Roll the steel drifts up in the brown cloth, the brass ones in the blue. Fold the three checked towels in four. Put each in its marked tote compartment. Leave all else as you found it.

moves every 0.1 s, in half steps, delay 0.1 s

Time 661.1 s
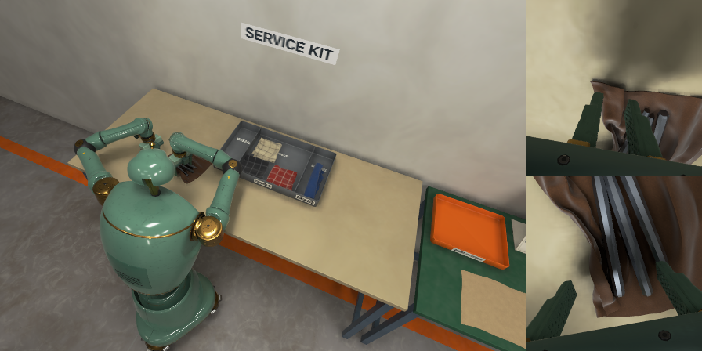C552 R414813505493600506564500577099e482768470 L381815518522596482565500576025e304777500

R495516530503500505500 L494498497495500493500
R495516517 L496498497
R497514506
R500514498
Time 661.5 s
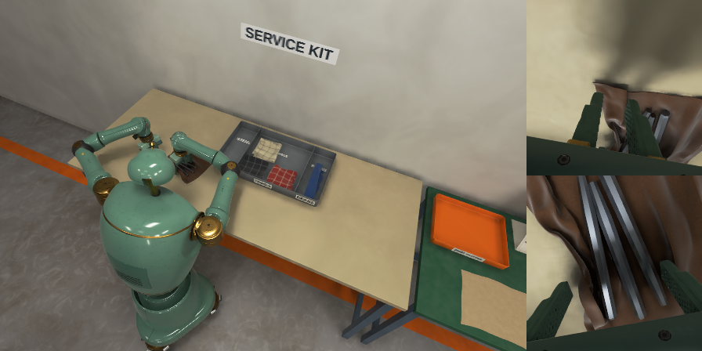C552 R413817510491599507564500577099e480773471 L380815518525594479564500576025e302778498

R500514498502500500494
R498508498
R497502495500500500495
R497500493
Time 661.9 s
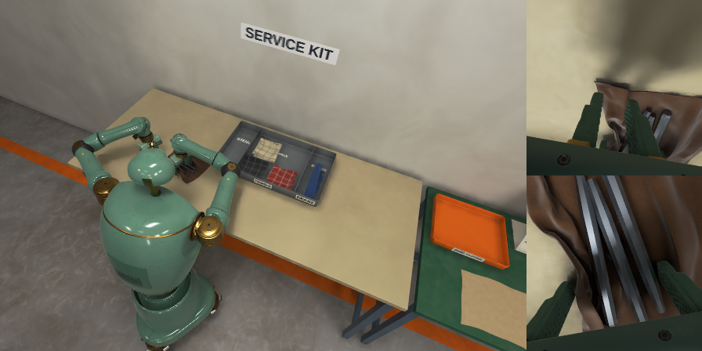C552 R413819510490599508564500577088e481775471 L380815518525594479564500576025e302778498

R497498493500500500494
R497498493
R495498493500500500495
R495498493
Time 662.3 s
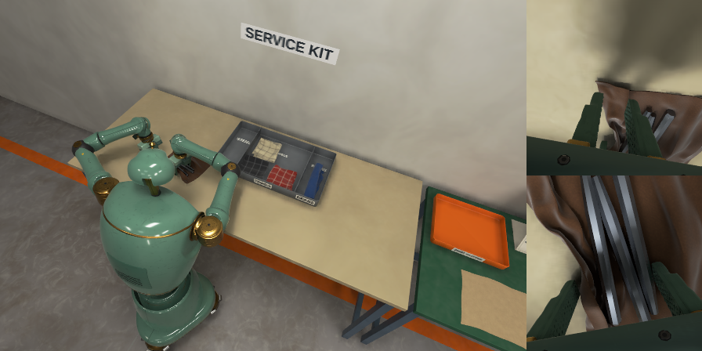C552 R413819509490599508564500577077e480774471 L380815518525594479564500576025e302778498

R495500493500500500494
R495500493
R497498493500500500503
R501486496498500498500
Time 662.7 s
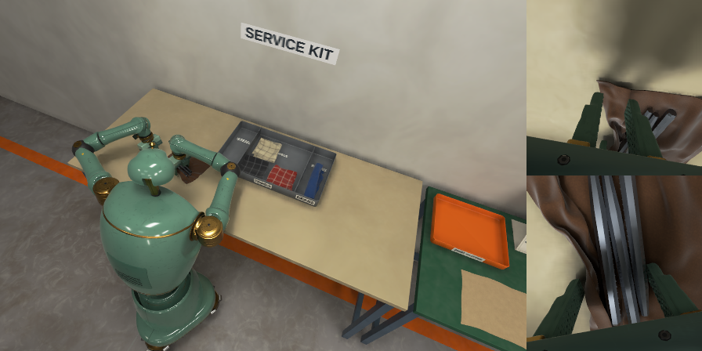C552 R412819508491599508564500577072e480774471 L380815518525594479564500576025e302778499

R504476499
R504472499496500497500
R507474495497500495488
R515482480497500493500 L501500496507500509500
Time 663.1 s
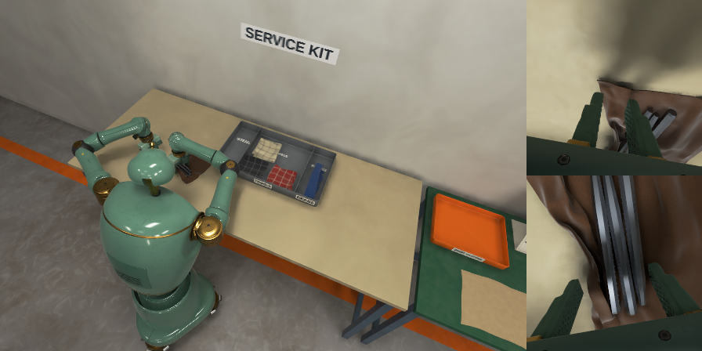C552 R412815507492600506564500577072e479771471 L380815518525594479564500576025e302778498

R524492463495500493486 L501502492515500519500
R530498454495500495500 L502502490519500521500
R530498452495500495486 L499502492519500523500
R528496454495500493500 L499500492519500523500
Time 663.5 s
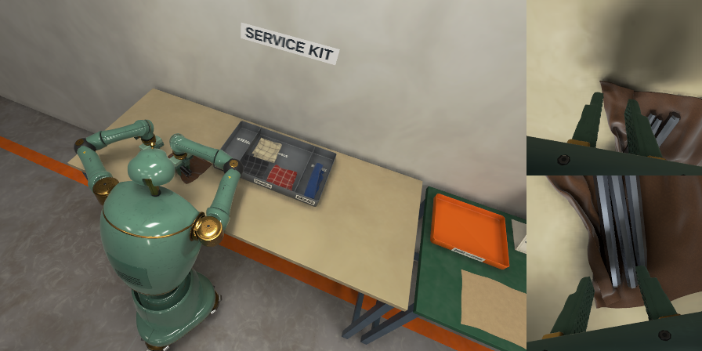C552 R417813500497600503564500577035e484767469 L380815517513599489565500576025e305776500

R527496458495500493500 L499500492519500521500
R517498472 L499500494512500512500
hold
R498500498498500500500
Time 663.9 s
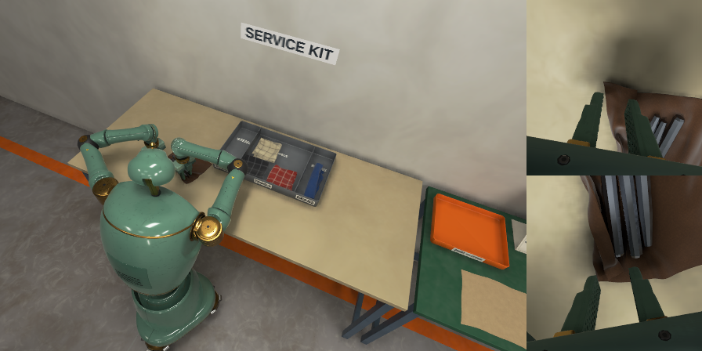C552 R422813493500600501564499577034e489764468 L380816516501600500564499577025e309773503

L500498500
hold
hold
R498508500498500502497 L503508496500492500500
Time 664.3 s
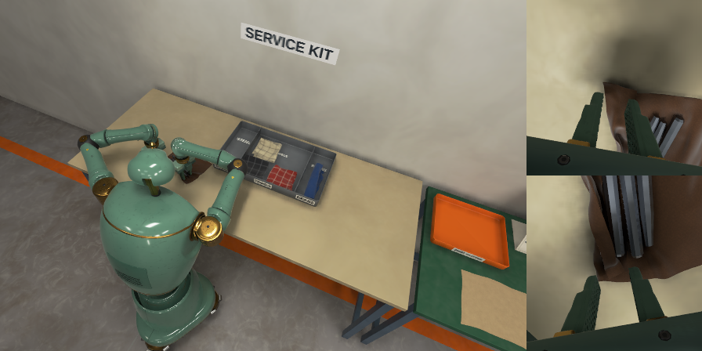C552 R422813492500600500564500577034e489764468 L380816516501600500564499576025e309773503

R498518500495500503500 L503516496500482500500
R498522500495500503500 L503518494500478500500
R498522498497500504500 L503516496500480500500
R498516498 L503514496
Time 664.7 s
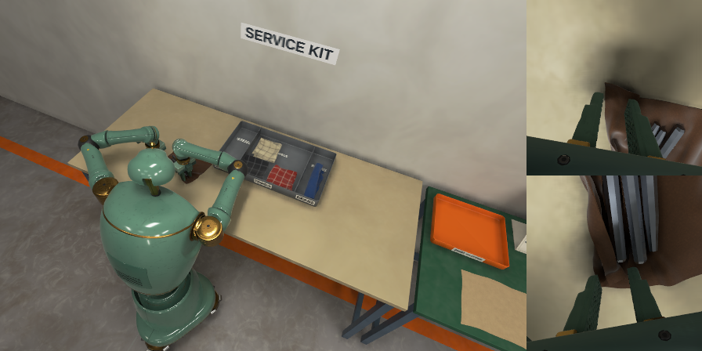C552 R421817493498600497564504577031e489767468 L380819515501600500554500584025e309774503

R498510500 L500512498
R498510500500500500497 L498510498500500500500
R500510498 L498510498500500500497
R500504498500500500495
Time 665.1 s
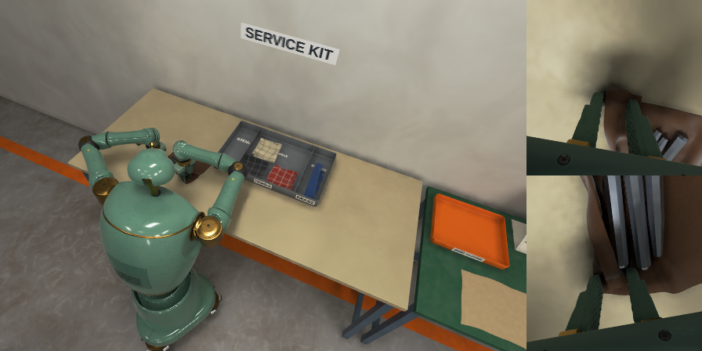C552 R421820493497600497564504577028e489770468 L381821515501600500552499586026e309775503

R498500498500500500490 L499506496
L497508493498500502494
R498500498500500500496 L497508493498500502490
L497506493
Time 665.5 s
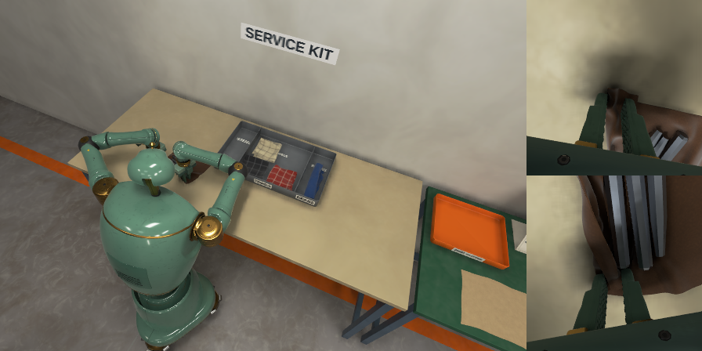C552 R421820492497600497564504577014e489770468 L381821515501600501552499586013e309775503

R498500498500500500496 L495508493498500502496
hold
R498498498500500500497 L497508493498500500497
L497508493
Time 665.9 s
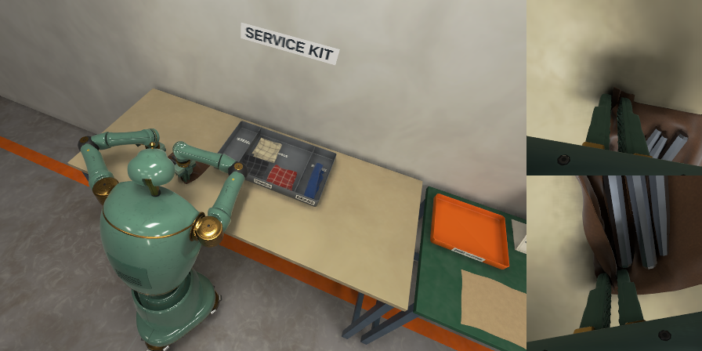C552 R421820492497600497564504577006e489770468 L380821514501600501552499586005e309775503

R496500497
L495508493
R498500498e498492500
L497508495498500502490
